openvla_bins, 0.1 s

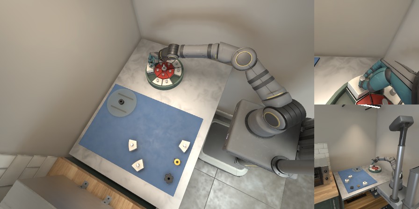R -41 -245 926, -35 54 77, -45 -81 37, 3, tips 13 28 105, 13 51 106, 5 37 55. Base. Camera 855, -10 -36 -93

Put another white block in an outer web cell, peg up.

128 128 130 128 128 128 0 128 128 128 128 128 128 128 128 128 128 128 128
